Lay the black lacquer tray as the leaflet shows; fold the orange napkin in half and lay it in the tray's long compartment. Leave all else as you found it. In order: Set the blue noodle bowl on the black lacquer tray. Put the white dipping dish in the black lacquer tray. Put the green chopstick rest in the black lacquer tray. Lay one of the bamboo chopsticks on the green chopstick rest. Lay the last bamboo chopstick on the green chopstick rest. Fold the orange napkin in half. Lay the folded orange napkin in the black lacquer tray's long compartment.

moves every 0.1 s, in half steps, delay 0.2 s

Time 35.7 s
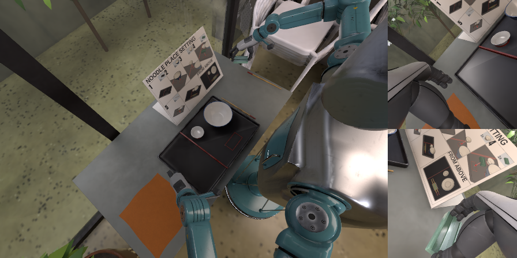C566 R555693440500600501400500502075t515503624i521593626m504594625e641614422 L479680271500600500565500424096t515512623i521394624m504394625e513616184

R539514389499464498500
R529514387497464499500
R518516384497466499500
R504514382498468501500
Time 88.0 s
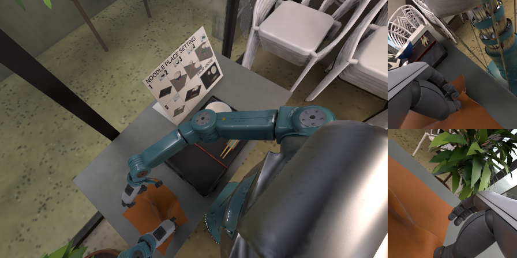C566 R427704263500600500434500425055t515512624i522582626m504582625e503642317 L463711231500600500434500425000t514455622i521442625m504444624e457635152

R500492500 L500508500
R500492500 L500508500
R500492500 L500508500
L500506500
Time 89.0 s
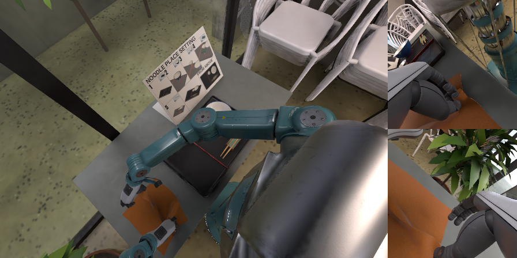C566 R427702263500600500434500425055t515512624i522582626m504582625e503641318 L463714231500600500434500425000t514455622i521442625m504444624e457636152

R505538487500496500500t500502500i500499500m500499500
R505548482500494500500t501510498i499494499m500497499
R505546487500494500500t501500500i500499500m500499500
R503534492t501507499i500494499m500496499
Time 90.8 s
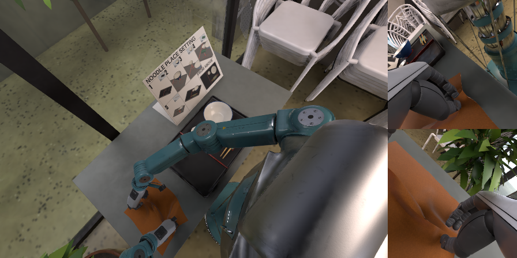C566 R428716259500600500437500423015t516536621i521563623m504569623e504647308 L463714232500600500434500425000t514455622i521442625m504444624e457636152

Rt500498502i500500501m500498501
Rt500496502
Rt500495502i500501501m500499501
R502506504
Rt499491503i500505502m500503502
Rt499495502i500503501m500502501
Rt500501500i500499500m500499500
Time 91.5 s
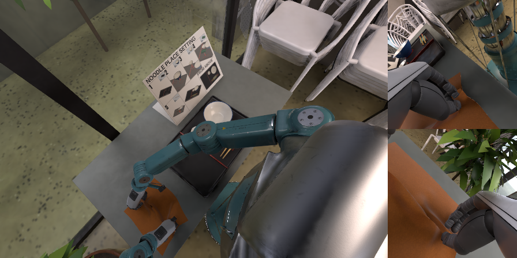C566 R428715259499600500437499423011t516537622i521562624m504563624e504647308 L463714231500600500434500425000t514455622i521442625m504444624e457636152

Rt501511497i500493498m500496499
Rt502520492i500487495m500493497
Rt502519492i499486495m500493497
Rt501513495i499489497m500495499
Rt501508497i499492498m500498501
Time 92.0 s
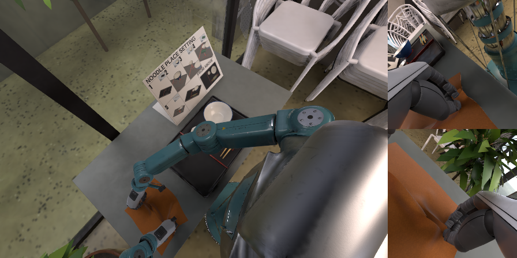C566 R428716259500600500437500423000t517545620i521558623m504559623e504647308 L463714231500600500434500425000t514455622i521442625m504444624e457636152

Rt501506498i500493498m500499501
Rt500503500i500495499m500500501
Rt500499501i500497500m500501501
Rt500505498i500494498m500499500
Rt501510496i500490497m500497499
Rt501511496
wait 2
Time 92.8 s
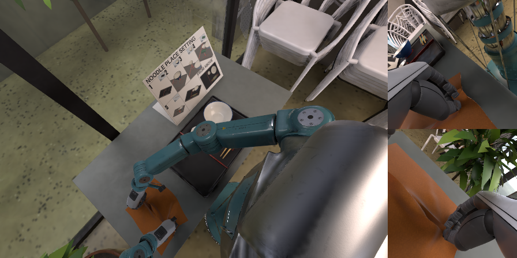C566 R428715259499600500437499423000t517544622i521558624m504556623e504647308 L463714231500600500434500425000t514455622i521442625m504444624e457636152

Rt500511495i499490496m500497499
Ri499489496
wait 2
R501498506 L502492499500498500500
R499488507 L503484496
R498476505 L503480496500496500500
R496468504t501511496 L504480498
R496470504 L504480498500496500500
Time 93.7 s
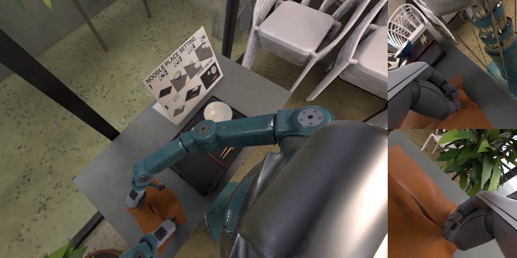C566 R428714260500600500437500423000t516545621i521557624m504554623e504647309 L463712231500600500435500424000t514455622i521442625m504444624e457635151

R496476502 L503482496
R498484501
L502498499
Rt501511495m501498499
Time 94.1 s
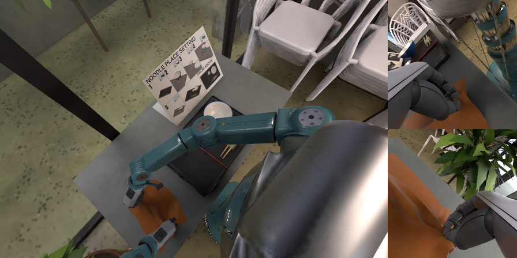C566 R427708260500600500437500423000t516545622i522557625m504554623e503644312 L464708231500600500437500423000t514455622i521442625m504444624e458633149

hold
hold
hold
hold
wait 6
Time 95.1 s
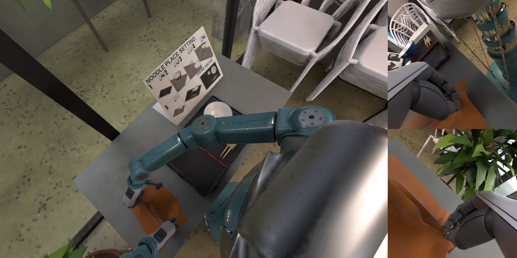C566 R427707260500600500437500423000t516546622i522557625m505555623e503644312 L464708230500600500436500423000t514455622i521442625m504444624e458633149

R498512501 L500508500
R498524501 L500516500
R500534500 L500520500
R500534500 L500520500
R500528500 L502520499
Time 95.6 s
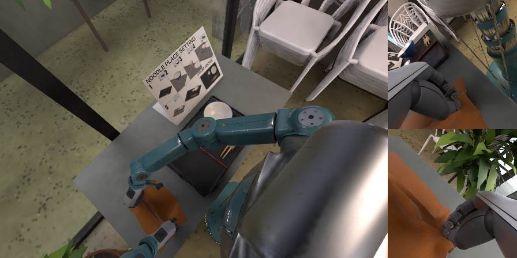C566 R427711260500600500437500423000t516546622i522557625m505555623e503645311 L464710231500600500436500423000t514455622i521442625m504444624e458634149

R498520501 L502518499
L499512498
R502512504
hold
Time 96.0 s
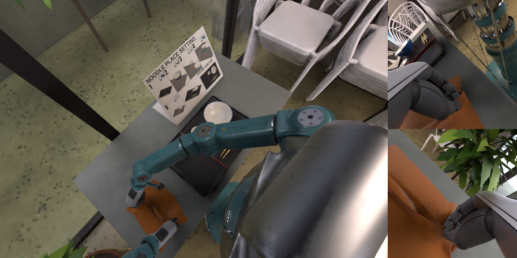C566 R427715260500600500437500423000t516546622i522557625m505555623e504647307 L464714230500600500436500423000t514455622i521442625m504444624e458636151

hold
R500510504 L500500500
R499508503t500505498i499492497m500499500
Rt499492502i499502500m499506502
R499508503t499488503i499503501
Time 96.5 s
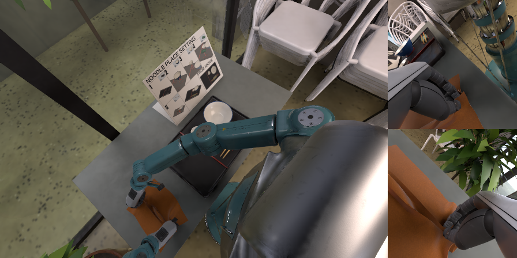C566 R427715260500600500437500423000t516546621i522557625m505555623e504647306 L464714230500600500436500423000t514455622i521442625m504444624e458636151

Rt499481503i500509501m500511502
R499508503t499486502i500506501m500505501
Rt498481502i500512501m500509501
R501508502i500508501m500505501
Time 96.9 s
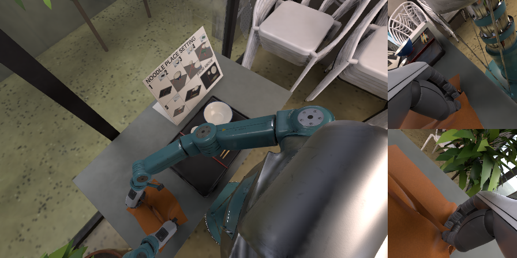C566 R427715260500600500437500423005t516539623i521559625m504560625e503647306 L464714230500600500436500423000t514455622i521442625m504444624e458636151

R501508502t498478502i500514501m500511501
Rt498482501i500509500m500507500
R502510504t498478500i500513500m500512500
Ri500507499
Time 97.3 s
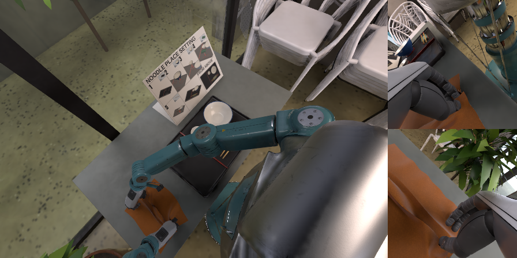C566 R426715259500600500437500423024t516528624i521568625m504567625e503647305 L464714230500600500436500423000t514455622i521442625m504444624e458636151

R502510504t498477499i500511499m500512500
Rt499481499i500512499m500511500
R501508502t499481499i500510500m500514500
Rt500483499i500503501m500515500
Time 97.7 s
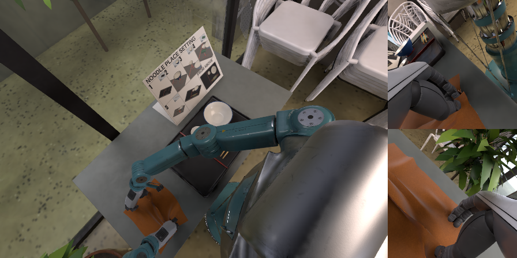C566 R426715259500600500437500423050t515513623i521580625m504577624e503646304 L464714230500600500436500423000t514455622i521442625m504444624e458636151

R501508502t501502501i500494501m500501501
Rt502521501i500486500m500492500
R500508500t502535499i499479498m500485499
R500508500t502537497i499479498m500486499
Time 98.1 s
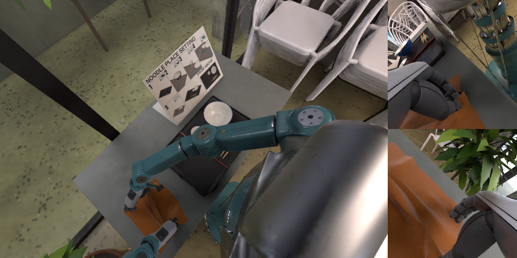C566 R426715259499600500437499423076t514496623i521588625m504588624e503646304 L464714231500600500436500423000t514455622i521442625m504444624e458636151

Rt501523498i500491499m500496500
R499508494t500505500i500507501m500505501
R499508494t500484501i501522502m500515502
Rt500479500i500523501m500519501
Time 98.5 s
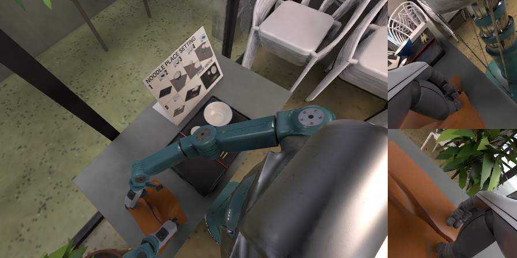C566 R426715260500600501437501423032t516522623i520566623m504573624e503646303 L464714231500600500436500423000t514455622i521442625m504444624e458636151

Rt500477500i501521501m500518501
R502506499t500480499i500517499m500516500
R503496501t500485499i500511499m500512500
R503478501t500500499i500502500m499500501
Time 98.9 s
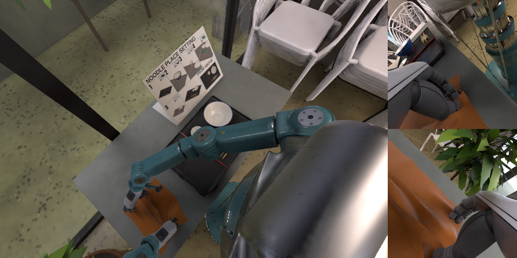C566 R425715259500600500437500423067t515507624i521589626m504588625e503646302 L464714230500600500436500423000t514455622i521442625m504444624e458636150

R504454503t500513500i500489500m500489500e496480546
R508440507t500515500i500487500
R509448509t500512501i500488500m500494500
R505462506t500505500i500495500m500495500
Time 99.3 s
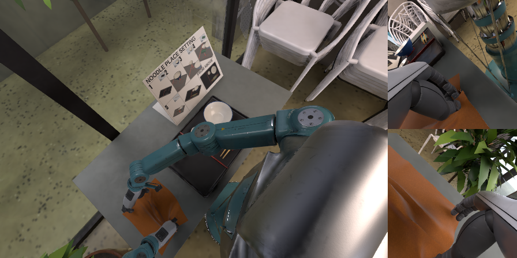C566 R426710259500600500437500423078t515499624i521594625m504592625e502644308 L464714230500600500436500423000t514455622i521442625m504444624e458636150

R504480503t500506500i500496500m500498500
Rt501518498i500488499m500493499
Rt500503500i500497500m500499500
Rt500496500i500503500m500499500
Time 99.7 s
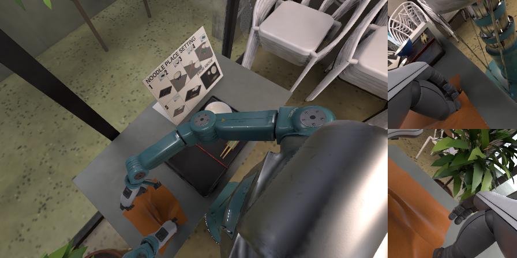C566 R427702260500600500437500423057t515511624i521583625m504584625e502641315 L464714230500600500436500423000t514455622i521442625m504444624e458636150

hold
hold
R503514501500502500500t500503500i500496500m500498500
R505530502500504500500t500506500m500495500
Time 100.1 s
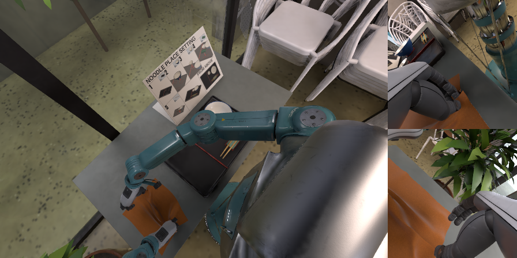C566 R427702260500600500437500423053t515513624i521581625m504582625e502641315 L464714230500600500436500423000t514455622i521442625m504444624e458636151

R509544505500504500500i500495500
R511550504500504500500t500504500i500495500m500495500
R505542502500504500500t500503500i500496500m500495500
R503530501t500506500i500496500m500498500
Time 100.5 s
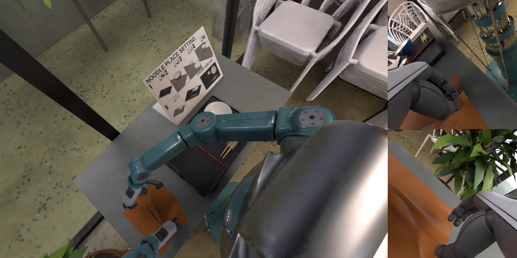C566 R428707261500600500435500424046t515517624i521578625m504578625e503644315 L464714230500600500436500423000t514455622i521442625m504444624e458636151

R500522500t500500501i500499500m500499500
R500520500t500505500i500496500m500498500
R500512500t501516497i500489498m500493499
Rt499500500i500501500m500500501
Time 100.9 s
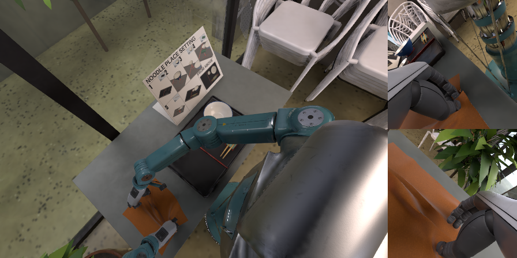C566 R429715261500600500434500425037t515521624i521573625m504574625e504647312 L464714230500600500436500423000t514455622i521442625m504444624e458636151

Rt500499500
hold
Rt500498500m500504501
hold
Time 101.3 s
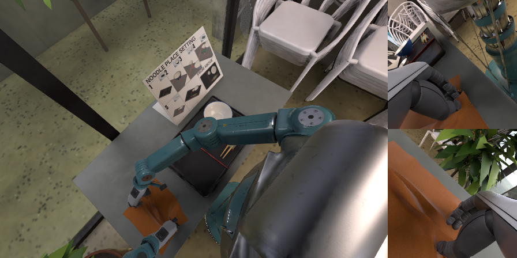C566 R429715261500600500434500425034t515522624i521571625m504571625e504647312 L464714230500600500436500423000t514455622i521442625m504444624e458636151

Rt500501501i500500501m500501501
Rt500506499i500498500m500499500
Rt501515497i500492499m500496499
Rt502527493i500485496m500491498
Rt503530490i500481494m500489497
R504508503t502522491i499482494m500490497
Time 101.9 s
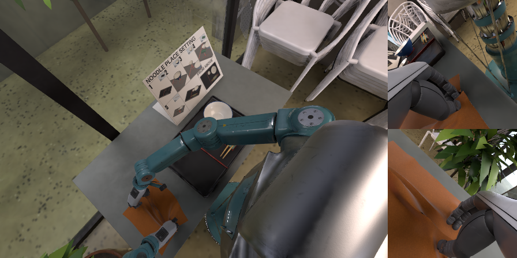C566 R429715261500600500434500425025t516529623i521569625m504569624e504648312 L464714230500600500436500423000t514455622i521442625m504444624e458636151

Rt501509497i499491498m500492499
Rt500503500i500494499m500496500
Rt500502500
Rt500501501i500495500m500499501
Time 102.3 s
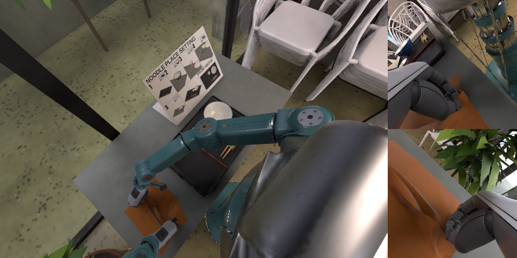C566 R429716261500600500434500425000t517548618i520557622m504558622e505648311 L464714230500600500436500423000t514455622i521442625m504444624e458636151

R501504502t500499501i500497500
Rt500498502
Rt500497502i500499500m500500501
Rt500495502i500500501
Rt500495502i500502501m500501501
Rt500495502m500501501
Rt500495502i500503501m500502501
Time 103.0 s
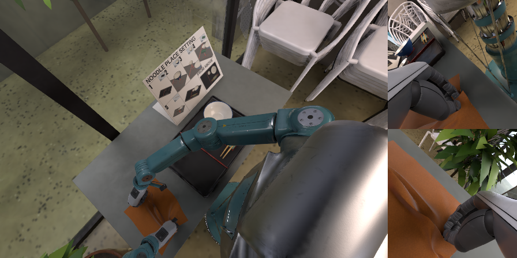C566 R429716261500600500434500425000t516543621i521555623m504556623e505648312 L464714230500600500436500423000t514455622i521442625m504444624e458636151

Rt500496501i500502501m500501501
Rt500502499i500498500m500499500
Rt501509497i500494498m500497499
Rt501512496i500493498m500496499
Ri500493497
Ri499492497m500497499
Rt501508496
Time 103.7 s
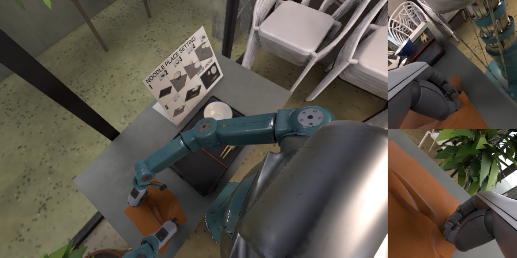C566 R429716261500600500434500425000t516545621i521555623m504554623e505648311 L464714230500600500436500423000t514455622i521442625m504444624e458636151

hold
hold
Rt502508497
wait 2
R502496504i500491497 L500492500
R500486504 L500484500500502500500
R499474503t502509497m500498500 L502480499500504500500
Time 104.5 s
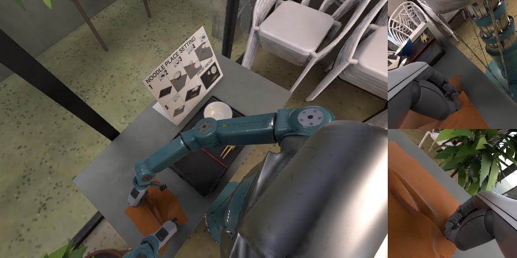C566 R429716261500600500434500425000t515546621i520555624m504552623e505648312 L464714230500600500436500423000t514455622i521442625m504444624e458636151

R498466501 L502480499500504500500
R498468501t500493503i500502501m500502502e495480516 L502480499500504500500
R500476500t500496503i500499502m500499502 L500482500
R500486500t500498502m500498501 L499488498500502500500
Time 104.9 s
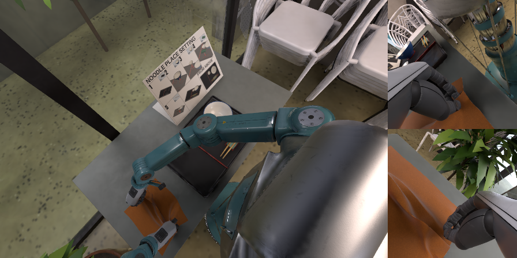C566 R429710261500600500434500425000t516546622i521554624m504552623e504646314 L464710230500600500435500424000t514455622i521442625m504444624e458634150

Rt500501501i500496500
Rt500504498i499495498
Rt501512495i499491496m500496498
Rt501514494i499490496m500495498
Rt501505499i500496499m500498500
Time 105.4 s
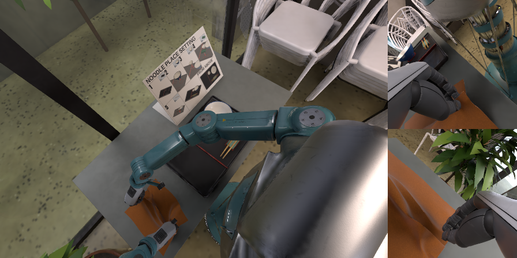C566 R429708262500600500434500425000t515542624i521552625m504551625e503644316 L464707230500600500434500425000t514455622i521442625m504444624e458633149

R500500500t501502500i500498499m500500501 L500500500
R498500496496504502500 L500506500
R492502488492510506500i500498499m500500499 L500518500
R484506481490516512500 L500528500
R481508476487520515500 L500530500
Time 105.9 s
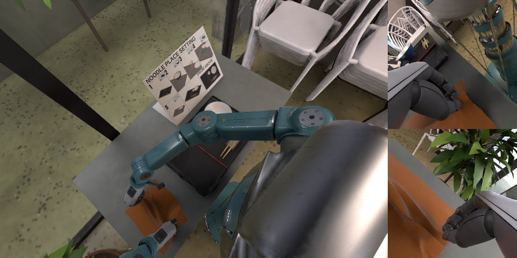C566 R429707261499600498432498427000t515543624i521553625m504550625e504644316 L464708230500600500434500425000t514455622i521442625m504444624e458634149

R480510472485524519500 L500524500
R480512472485524519500i499497499 L500512500
R483516475487520518500
R489524483493512512500
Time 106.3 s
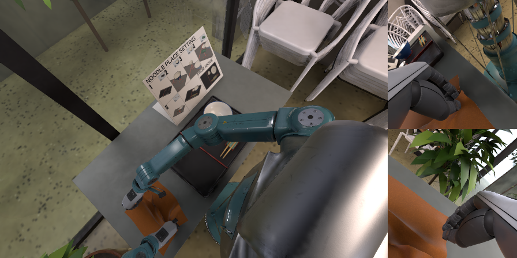C566 R424709255487599490422483439000t515543624i522553625m504550625e505648316 L464714230500600500434500425000t514455622i521442625m504444624e458636151

R496530491496506506500
R497528499
R496522497
R492514493t501505499i500495499m500498500
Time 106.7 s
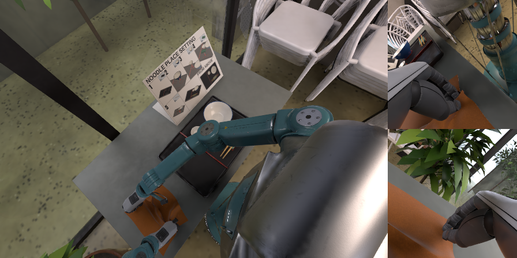C566 R422714252479597486419474447000t515543624i521553625m504550625e508653312 L464714230500600500434500425000t514455622i521442625m504444624e458636151

R485514487t502513495i499491496m501496498 L497502499
R480514483t503519492i499487494m501494497
R481514480
R484512481
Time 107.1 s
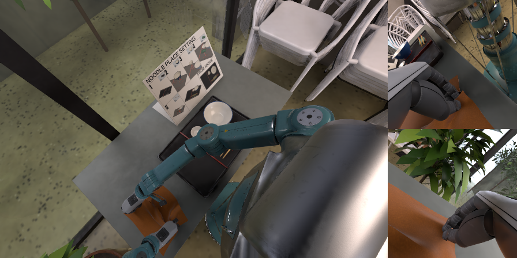C566 R420715250478597485419474447000t514544624i521551625m504549624e507652308 L465714230500600500434500425000t514455622i521442625m504444624e458636151

R488504486
R495490494
R504474504502498499500e494488537
R520460523503494496500e496482569
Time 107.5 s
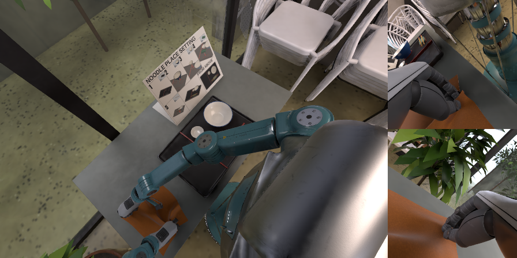C566 R417715247479597486419474447000t514545623i522551625m504549624e505650300 L464714230500600500434500425000t514455622i521442625m504444624e458636151

R537464544506488490500e502482586
R555482562510482484500e509482594
R566496574513478482500e515482593
R569498580515476481500
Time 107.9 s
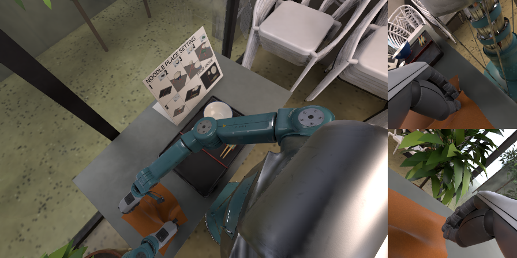C566 R422708253484598488422480441000t515545623i522551625m504549624e504647312 L464714230500600500434500425000t514455622i521442625m504444624e458636151

R564500571513478482500
R551506553511482486500t502511496i498492497m500497499
R534516537508488489500t501502499i499498500m499500500
R519526520t500500499i499499500
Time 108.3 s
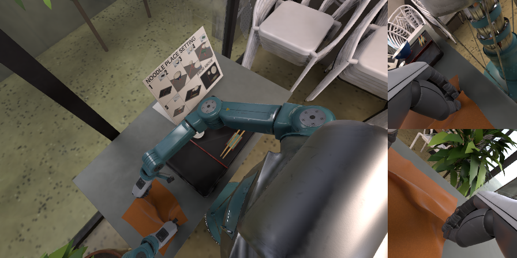C566 R436708270496600497430495428000t515545623i522551625m504549624e508644330 L464714230500600500434500425000t514455622i521442625m504444624e458636151

R509532509501498497500t500500499
R504532503
R502524504m501500500
R507512510
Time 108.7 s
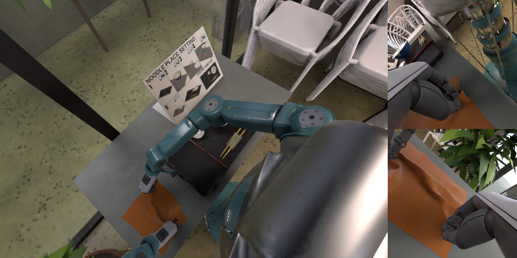C566 R440714274500600500433500425000t514542623i522552625m503549625e511645333 L464714230500600500434500425000t514455622i521442625m504444624e458636151

R514508520t501509497i499495498m501498499
R517510525t502516494i499489495m500496498
R518510527t502518493i498486494m500494497
R518510527e510494520
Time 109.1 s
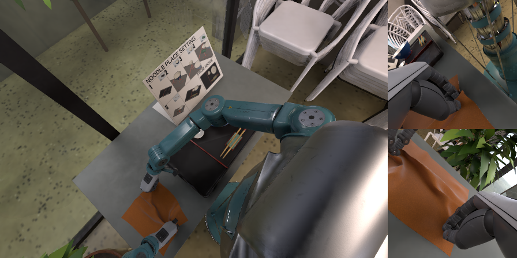C566 R441715275499600499433499425000t515544623i522553626m504550625e512647334 L464714230500600500434500425000t514455622i521442625m504444624e458636151

R513504522e506490517
R508492516t503514494e503490514
R499474503t503511495i499488495m501498498
R486454485t502494501i500503500m500509501
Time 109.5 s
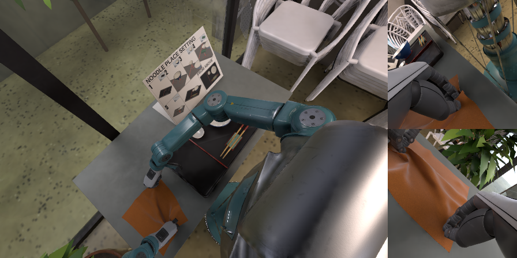C566 R444715279500600499433499425000t514547622i521553626m503549624e514645338 L464714230500600500434500425000t514455622i521442625m504444624e458636151

R473454469t501474503i500521501m499525502
R459466453t501467503i501524501m499526502
R450474444t500471501i500524499m501518500
R449478443m501513499
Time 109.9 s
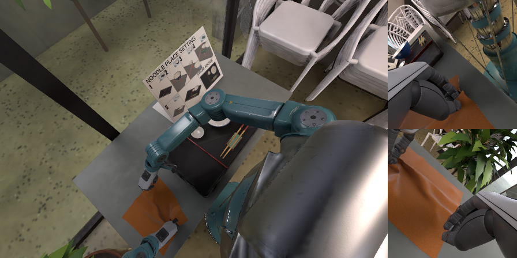C566 R440707275500600500433500425016t515533625i521564626m503565626e512642337 L464714230500600500434500425000t514455622i521442625m504444624e458636151

R457482450
R468488462
R480492478
R491496491
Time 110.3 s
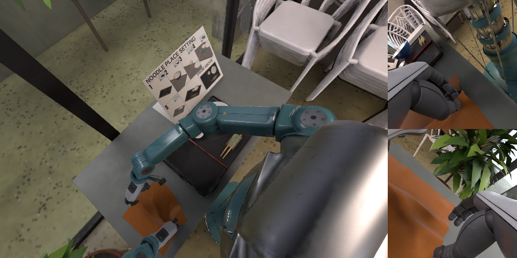C566 R430702264500600500433500425055t515512625i521582625m504582625e504640323 L464714230500600500434500425000t514455622i521442625m504444624e458636151

hold
hold
R501516497500498500500
R502532495
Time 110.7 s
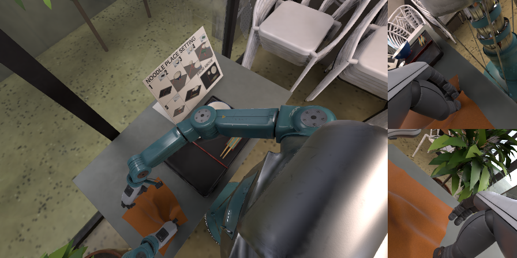C566 R428702262500600500433500425056t515511624i521582625m504582625e502639319 L464714230500600500434500425000t514455622i521442625m504444624e458636151

R500544491498496501500
R500548491499496503500
R501542493499498503500
R501530497
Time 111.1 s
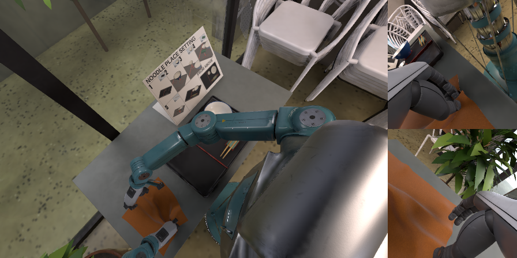C566 R429709260500600499435499424056t515511624i521582625m504582625e503643315 L464714230500600500434500425000t514455622i521442625m504444624e458636151

R499522498
R500520500
hold
hold
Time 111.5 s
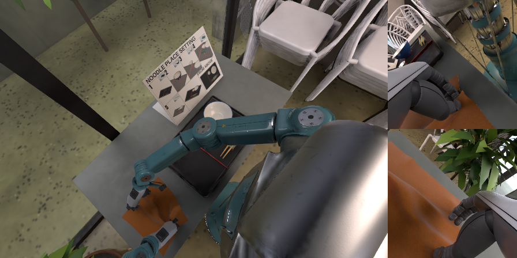C566 R428715260499600499436498424056t515511624i521582625m504582625e504646311 L464714230500600500434500425000t514455622i521442625m504444624e458636151

R501510502t501501500
hold
Rt501504500i500498500m500498500
R502510504t501510500i500494500m500497500
R504510504500498500500t502521498i500488499m500493499
